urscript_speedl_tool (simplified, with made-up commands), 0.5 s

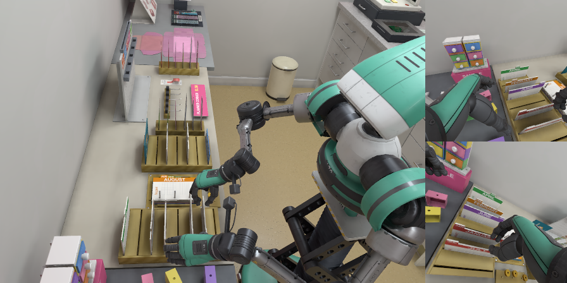R 44 872 702, -5 100 -6, -98 -4 18, 13, tips 15 33 125, 23 61 125, 6 61 125, -10 40 66, -21 39 59. L 6 830 525, -10 83 55, 99 1 16, 96, tips 15 12 123, 21 -106 124, 4 -106 125, -13 -107 122, -28 -104 102. Base. Camera 1001, 6 65 75, 100 -9 0

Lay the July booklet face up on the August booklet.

right: speedl(in_tool([0.032, -0.022, 0.025, -0.19, -0.10, -0.47]), a=5)
right: rq_move(221)
right: set_thumb([0.000, 0.000, 0.000])
right: set_index([0.000, 0.000, 0.000])
right: set_middle([0.000, 0.000, 0.000])
right: set_ring([0.000, 0.000, 0.000])
right: set_little([0.000, 0.000, 0.000])
left: speedl(in_tool([0.000, 0.000, 0.000, 0.00, 0.00, 0.00]), a=5)
left: rq_move(0)
left: set_thumb([0.000, 0.000, 0.000])
left: set_index([0.000, 0.000, 0.000])
left: set_middle([0.000, 0.000, 0.000])
left: set_ring([0.000, 0.000, 0.000])
left: set_little([0.000, 0.000, 0.000])
set_base([0.000, 0.000, 0.000])
